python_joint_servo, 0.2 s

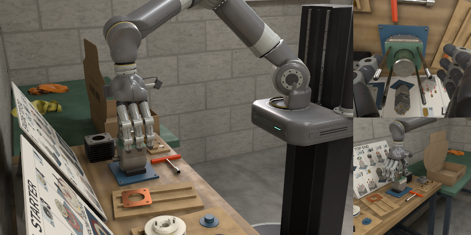R joints 31 39 53 88 -50 80 -87, 647 69 969, 0 9 -100, 0 100 9, 116, tips 0 -71 176, 30 68 178, 0 68 178, -30 68 178. Torso joints 680. Base. Camera 898 1036 1364, -35 -88 -33, -92 38 -2
arm.servo_j([0.550, 0.680, 0.928, 1.537, -0.880, 1.392, -1.522])
arm.gripper.move(0.116)
arm.move_thumb(0.000, -0.071, 0.176)
arm.move_index(0.030, 0.068, 0.178)
arm.move_middle(0.000, 0.068, 0.178)
arm.move_ring(-0.030, 0.068, 0.178)
torso.move(0.680)
base.move(0.000, 0.000, 0.000)

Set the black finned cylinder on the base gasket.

arm.servo_j([0.550, 0.677, 0.929, 1.534, -0.879, 1.398, -1.526])
arm.move_thumb(0.000, -0.071, 0.175)
arm.move_index(0.030, 0.069, 0.178)
arm.move_ring(-0.030, 0.069, 0.178)
